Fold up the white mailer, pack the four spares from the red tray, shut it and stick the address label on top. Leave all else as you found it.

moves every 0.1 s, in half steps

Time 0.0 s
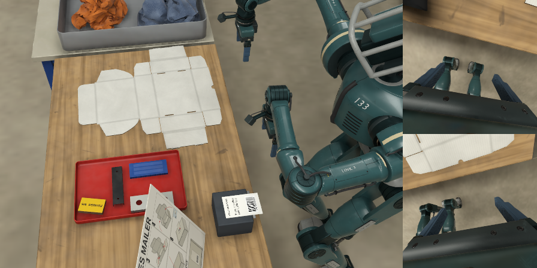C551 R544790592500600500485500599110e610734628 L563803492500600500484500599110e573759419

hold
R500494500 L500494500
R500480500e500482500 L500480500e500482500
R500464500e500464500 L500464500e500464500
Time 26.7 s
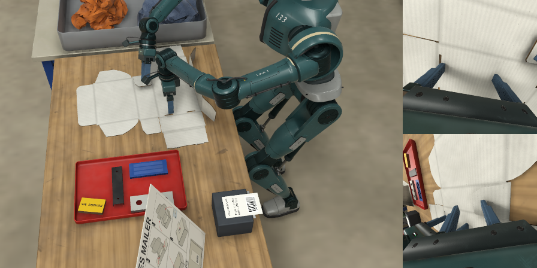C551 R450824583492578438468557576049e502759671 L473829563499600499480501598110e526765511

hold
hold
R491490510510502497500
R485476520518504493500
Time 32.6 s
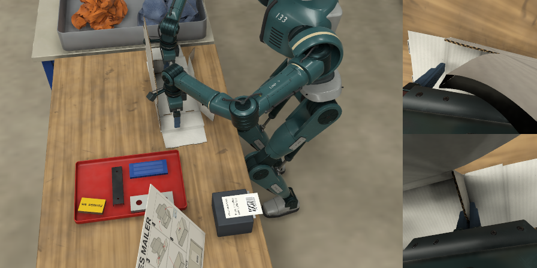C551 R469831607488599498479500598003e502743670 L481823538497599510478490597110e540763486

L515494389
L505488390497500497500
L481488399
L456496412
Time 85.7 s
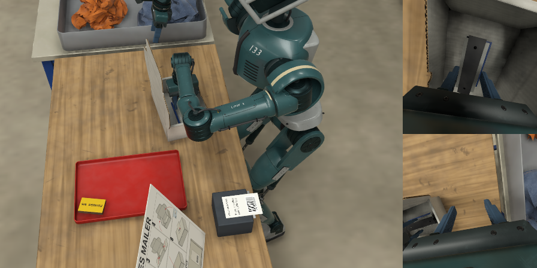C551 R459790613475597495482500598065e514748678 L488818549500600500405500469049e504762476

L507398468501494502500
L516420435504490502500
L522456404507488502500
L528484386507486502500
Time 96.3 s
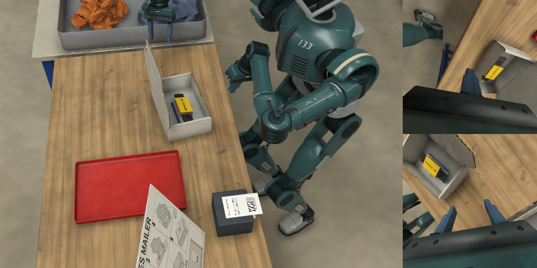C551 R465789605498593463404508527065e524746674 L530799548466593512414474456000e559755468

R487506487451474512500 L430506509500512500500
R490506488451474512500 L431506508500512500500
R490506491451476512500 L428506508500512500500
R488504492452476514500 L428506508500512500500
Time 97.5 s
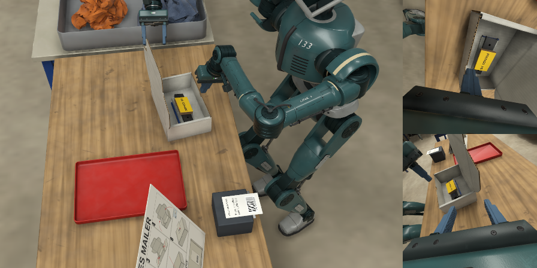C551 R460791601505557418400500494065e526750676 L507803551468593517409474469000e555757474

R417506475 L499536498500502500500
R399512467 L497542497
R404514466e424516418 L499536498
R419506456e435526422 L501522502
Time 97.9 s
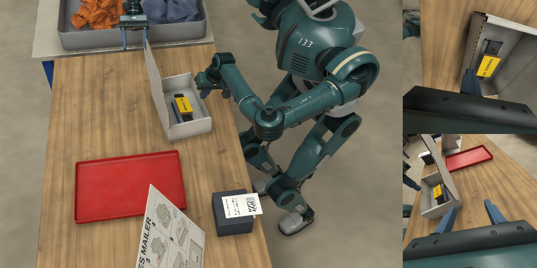C551 R440793594505557418400500493065e510747661 L506811551468593517408474470000e556760474

R441508442e451530429 L501518502e501508502
R478506430e477522460 L500518500
R511506429e495518491 L501524502
R541502461
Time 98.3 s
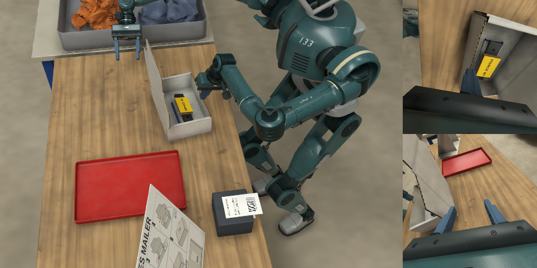C551 R438794580506557418400500493065e503752651 L506811551466593517409473469000e556760474

R557502497500502500500 L501526502
R567500515
R571502504500498500500
R569502477500486500500
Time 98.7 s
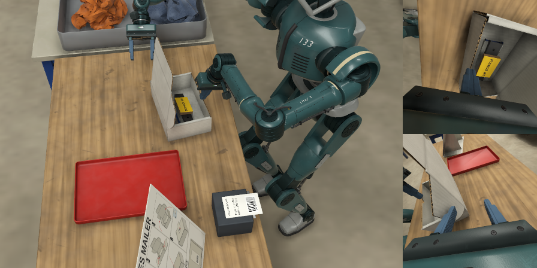C551 R452794581505557418400499493064e512752663 L506811551467593517409473469000e556761474

R564502449502472499500
R551500421500464497500
R532498411499464498460e449500436
R513500434499476498460
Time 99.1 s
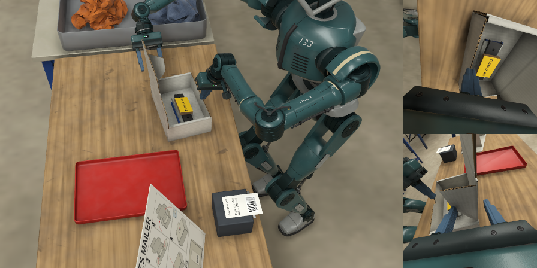C551 R461794566525557422405500470057e507752657 L506811551466593517409473469000e556761474

R500500469500492500460
R495502491500500500460
R495502494499500498460
R496502493499500498490
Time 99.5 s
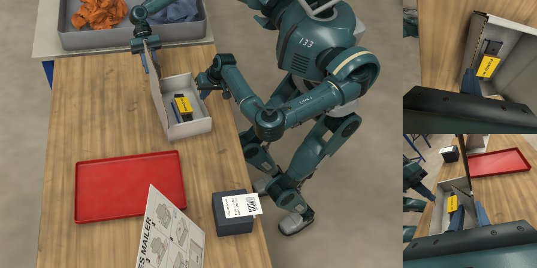C551 R461794564526557422405500468022e505752654 L506811551466593517409472469000e556761474

R496502493500500500490
R496502493500500500491
R495502491500500500477
hold
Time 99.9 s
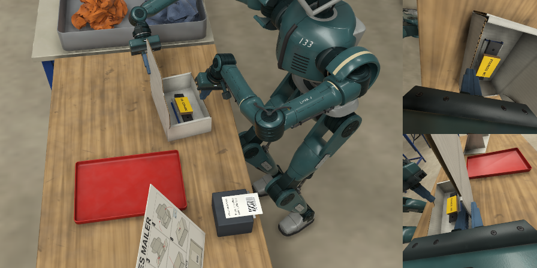C551 R461794563526557422405500468008e504752653 L506811551466593517409473469000e556761474

hold
hold
hold
hold
L501476494502500496540
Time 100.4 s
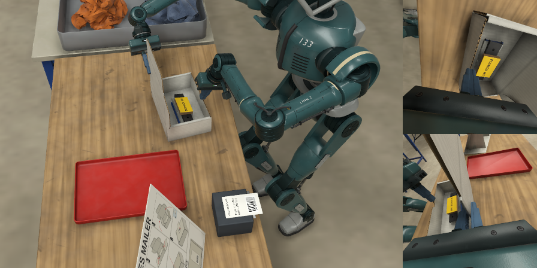C551 R461794563527557423405500467007e504752652 L506811551467593517409473469000e556761474

L497432481507500496540
L488416448520496502540
L487442415531492503540
L483460392539492504540
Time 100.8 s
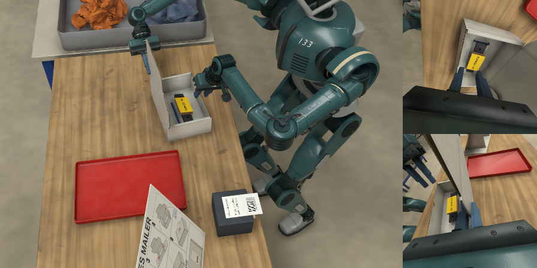C551 R461794562527557423406500467007e504752652 L504797538465589530410478462033e563758463

L482468388541492502537
L480470389541492502500
L480470389539492504500
L479470387541490505500
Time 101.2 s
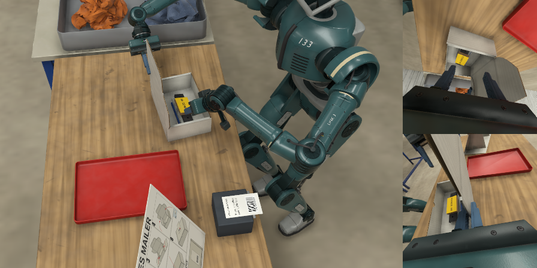C551 R461794562527557423405500467007e504752652 L500790514461575553413488452065e582764447

L476472390539490504500
L461474394537492503500
L442478402531494503500
L418486420520496502500
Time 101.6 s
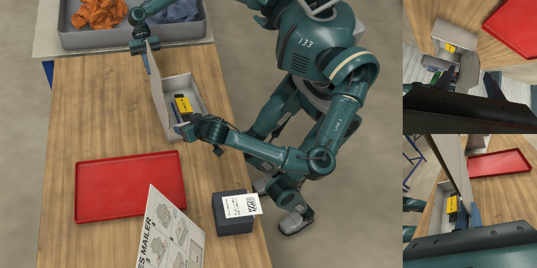C551 R461794562527557422405500467007e504752652 L491784492456559568416499446065e589769444

L400496445508498501500
L396500472
L399500488
L420500522
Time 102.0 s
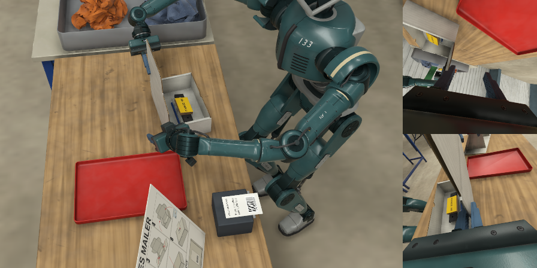C551 R461794562527557423405501467007e504752652 L470784487455557569416501445065e570765456

L443500563
L481500571
L527500551
L557502531
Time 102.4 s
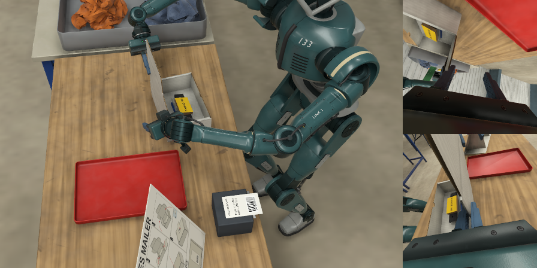C551 R461794562527557422405500467007e504752652 L469784498455557568416500445065e567765461

L565500534
L553500555500510500500
L535500577502524499500
L509500592502534499500
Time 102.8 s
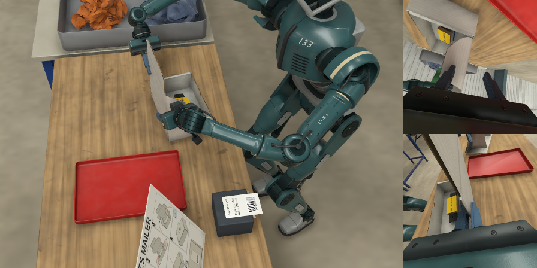C551 R461794562528557423406500466007e504752652 L479784511462557572412500453065e573768455

L483500595502538499460
L476500574500530500460
L482500541500514500460
L491500510500504500460
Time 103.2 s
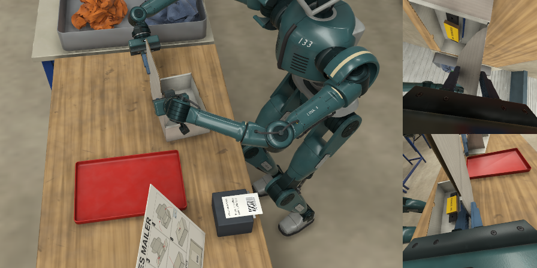C551 R460794563526557422405500468007e504752652 L475784523474557578405500469041e562766467

L494500502500500500460
L493500504500500500464
L494500508
L495498509
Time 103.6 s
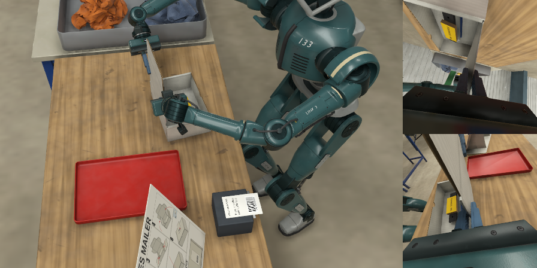C551 R461794563527557423406500467007e504752652 L473784523474558578405500469007e561766468

L496500511
hold
hold
R500502497500504503500 L500500510503500503500
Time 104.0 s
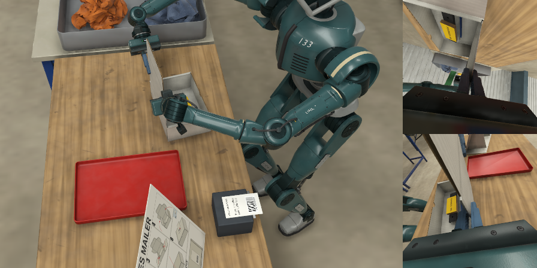C551 R461794563527557423406500467007e504752652 L473784523475558578405500469006e560765469

R507502499494504515500 L513500515504500517500
R515504503490504529500 L525502518507500533500
R521506503488504536500 L535504520510500541500
R522508505488504536500 L535508520510504544500
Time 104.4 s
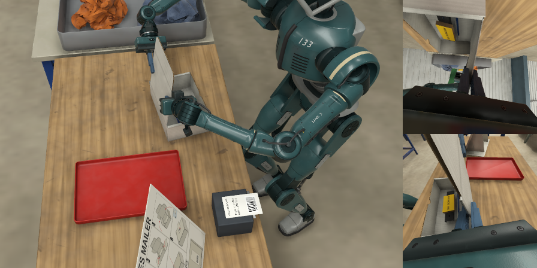C551 R464794564516556419408479467007e509753659 L479785525463549579407479470007e568773462

R521510503487506537500 L534510519510506544500
R519512505487506537500 L534512519509506542500
R518514503488504536500 L532514517509508542500
R518516503488504536500 L532516517509510542500
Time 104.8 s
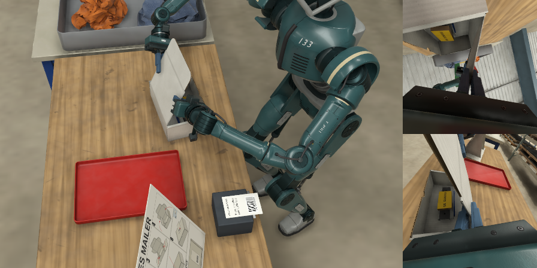C551 R469796566502551414417453470007e516754668 L485788527454533583417452473007e579785458

R515518503487504537500 L532520517508512540500
R513518503488504533515 L528520515508512538500
R506512501492506522500 L519512510506508523500
L509504508
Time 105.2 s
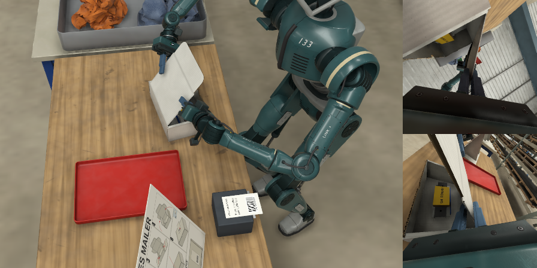C551 R472799566491544411428436476021e522754673 L489791529453521586427436475006e586795461

L504502505501504502500
R502496506
R505480537
R508462572500502500477
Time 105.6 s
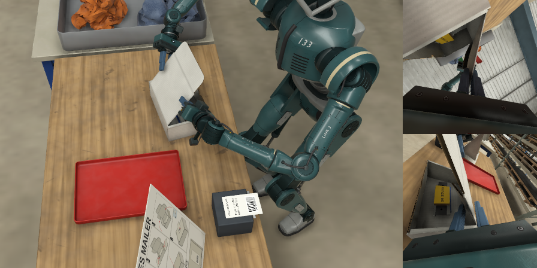C551 R472796571490544411427436476023e524753674 L489791529454520586427436476006e586795461

R514448582503510495500
R519444570508518488500
R519446544513530481500
R518450522516538476500
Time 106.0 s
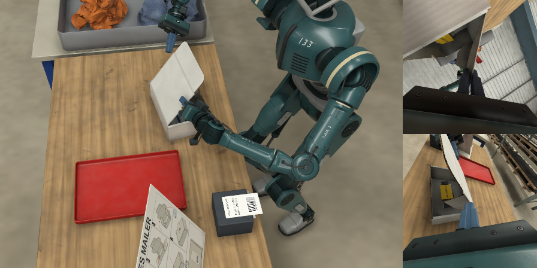C551 R476785584480552417418444485000e538747683 L490791529454520586427435476006e586795461

R519454510517540473500
R519454507517542473500
R521454506517544473500
R523454502518546472500
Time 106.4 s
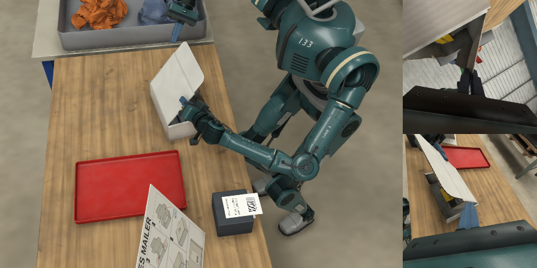C551 R480775586468566432408461506000e541744684 L490791529454520586427435476006e586795461

R525456492518548472500
R526460478518548472500
R527472454518546472500
R531484425518546472500e349526384
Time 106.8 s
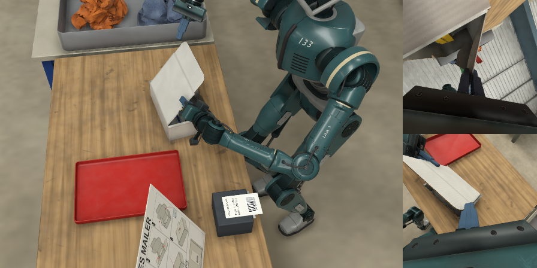C551 R485767579463581455409477534000e525749676 L490791529454520586428435476006e586795461

R532492401520544473500e347508344 Le500500503
R534496388518544475500e366490320
R536502384516542476500e404466322 Le497502503
R538502383516540476500e441428336
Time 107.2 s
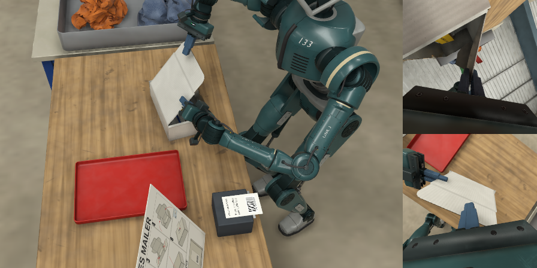C551 R493767556467592477420486558000e498747641 L490791529454520586427436476006e586795461

R536506390516538479500e471414358
R532516398515536480500e489428374
R522518430508524485500e499458415
R510510468504510492500
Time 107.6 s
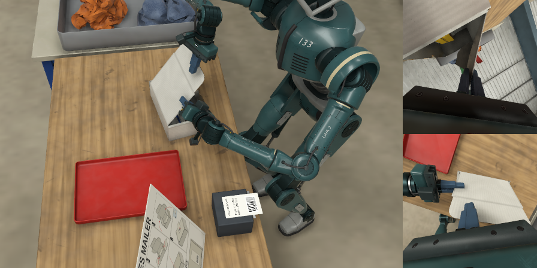C551 R498769538475596492433488573000e495733615 L490791529454520586427435476006e586795461

R503504495
hold
hold
R513506510499498498500 L503502500500500503500
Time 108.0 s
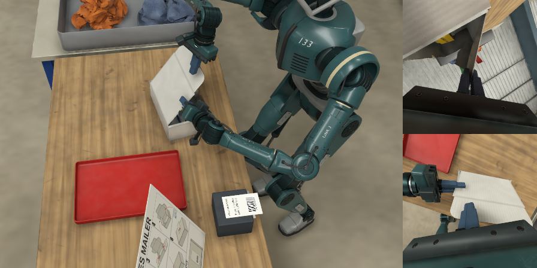C551 R499769538475597492433489573000e495732614 L490791529454520586428435476006e586795461

R535516520499494498500 L507506502498500507500
R547530526500492500500 L508508504496500511500
R549544522 L508508504498500510500
R542554517500498503500 L506506501496500508500
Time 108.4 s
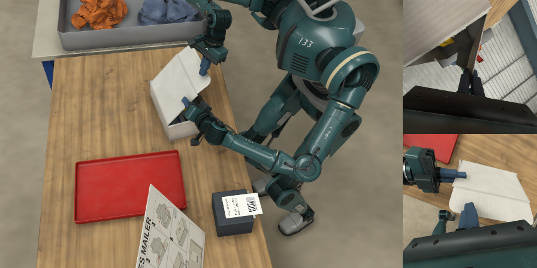C551 R508776542475596490430489571000e494735617 L492793530453519586433429478006e588797462

R534560513498500504500 L503504500498500507500
R523566509498500507500 L503504500499498508500
R512572505498500510500 L503504500499498511500
R500570500497500513500e496526498 L503504500499498511500
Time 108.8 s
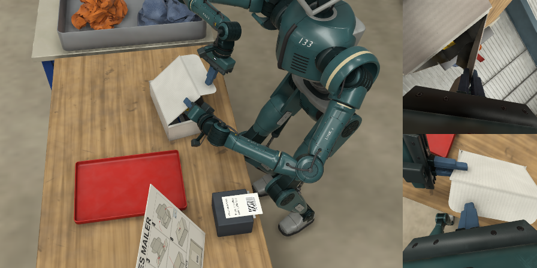C551 R512789544468594487431486571000e494741617 L493794531451518585439423481006e590799462

R490568498497500513500 L506506501497500513500
R483560496497500513500 L507508502497500513500
R476552494497500513500 L507508502496500511500
R475546492496502511500 L508508504497500513500
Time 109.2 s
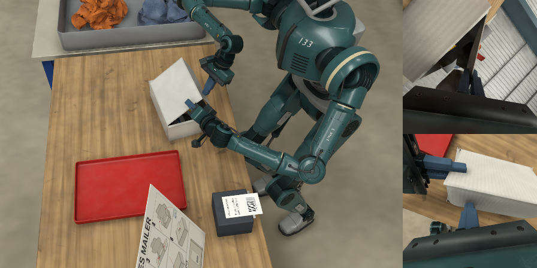C551 R509800543460590484432482571000e493746617 L494797531449516585446417484006e593801463

R476542494496502511500 L508510504496500514500
R482538494498500510500 L511512504496500517500
R487534497498500510500 L511516504494500521500
R492528499 L514516507494502521500
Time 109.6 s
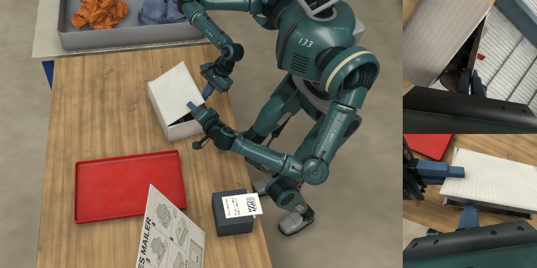C551 R507807542454587482433479571000e493750616 L495800531445513583459410487006e596805464

R494522499 L515518508494504521500
R498514501 L515518508494506521500
R507506505 L515520508493506519500
R508498504 L511520507493504514500
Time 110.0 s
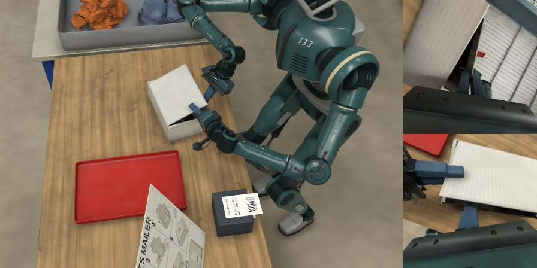C551 R509810543454587483433479572000e493753616 L497803532444510583472404492006e599808467

L509516505496504508500
hold
hold
hold
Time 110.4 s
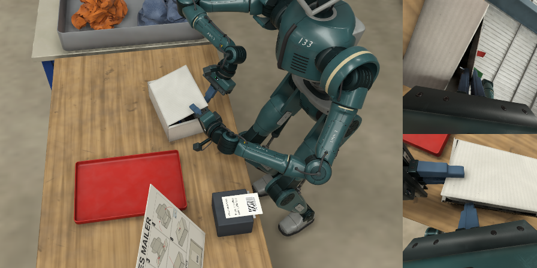C551 R510810543455587483433480572000e493753615 L497803532444509583474404492006e600809468

R494488499
R505458509502500493500e499468511
R507428518506500482500
R483432520508500475500
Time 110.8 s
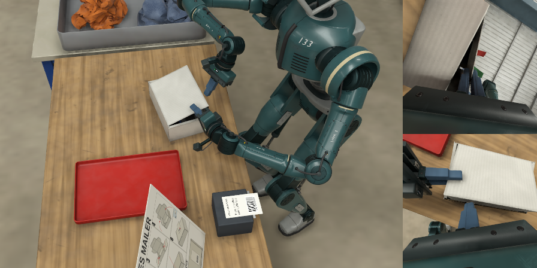C551 R511800546462591485431483571000e493748618 L498804532445509583474404493006e600809468

R450460515510500474500
R423486507510500474500
R417502504508500478500 L501502502499502498514
R441524505506500485500
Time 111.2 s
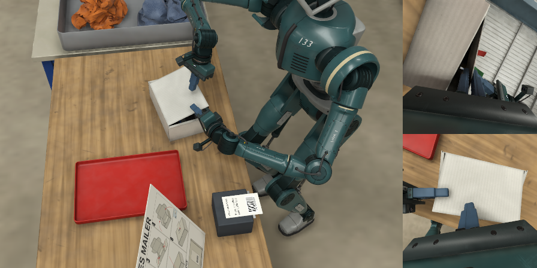C551 R496798547479597491429491570000e494746626 L498804532445509583474404494012e600809468

R473536505 L502502499
R493528504502500499500 L512498480
L525494461
L532492450
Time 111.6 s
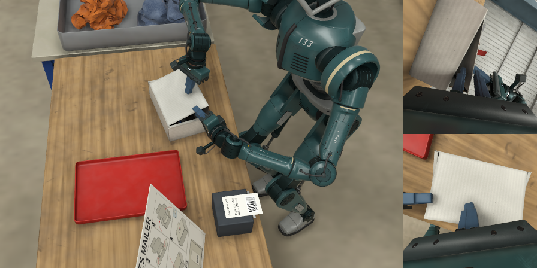C551 R494803548481598492429491570000e494748627 L501804527446510583474404494020e603809466

R500506500 L532490450
R501520502 L532474450
R504534502 L530454449
R505538503 L529444450
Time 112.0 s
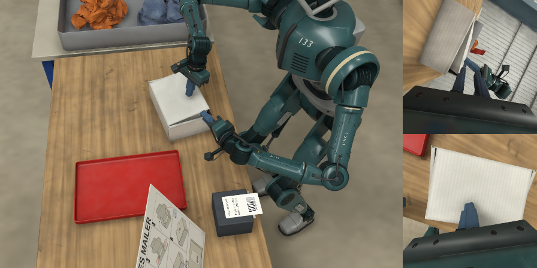C551 R495807548481598492429491570000e494750627 L508797516446510583473404494020e611806460

R505536503 L527446454
R504530502 L518466472
R503524500 L507486489
hold
